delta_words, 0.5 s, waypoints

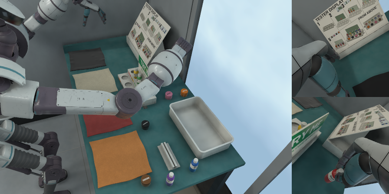R 174 829 1094, 12 99 4, -36 0 93, 8, tips 21 42 153, 30 73 155, 6 69 154. L -338 729 1467, 0 100 0, -93 0 -37, 119, tips 21 13 152, 30 -130 154, 6 -130 154. Base. Camera 968, 3 70 71, 100 -4 0

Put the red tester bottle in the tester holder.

R left 10 up 90 tipleft 1 close 8t503516495i499488496m500496498 L down 1 B500500500
